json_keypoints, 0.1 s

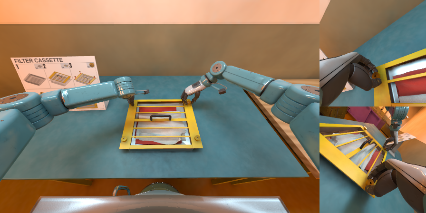R 561 -170 58, 0 0 -100, -1 100 0, 17, tips 15 30 124, 24 61 125, 6 63 125. L 558 167 57, 0 1 -100, -91 -42 0, 16, tips 19 -30 124, 24 -62 126, 5 -58 124. Base. Head 0 50. Camera 138 0 520, 64 0 -77, 0 -100 0
{"right": {"points": [560.3, -170.7, 178.1, 560.9, -188.9, 58.1, 560.5, -152.0, 58.2], "thumb": [15.3, 29.7, 124.2], "index": [24.1, 60.7, 125.3], "middle": [5.9, 62.7, 125.5]}, "left": {"points": [558.1, 166.2, 176.9, 541.9, 159.7, 56.9, 574.2, 174.7, 57.0], "thumb": [18.6, -29.5, 123.8], "index": [23.9, -62.0, 125.6], "middle": [5.4, -58.4, 124.3]}, "base": [0.0, 0.0, 0.000], "head": [0.000, 0.871]}

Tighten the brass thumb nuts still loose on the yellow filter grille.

{"right": {"points": [560.6, -170.3, 178.2, 561.1, -180.9, 58.2, 560.8, -159.2, 58.3], "thumb": [16.3, 48.7, 118.2], "index": [22.3, 52.7, 122.3], "middle": [5.9, 53.7, 121.5]}, "left": {"points": [559.0, 166.1, 176.8, 549.0, 163.4, 56.8, 569.0, 168.7, 56.8], "thumb": [16.4, -48.9, 118.0], "index": [22.0, -50.9, 121.6], "middle": [5.6, -52.6, 121.7]}, "head": [-0.002, 0.872]}
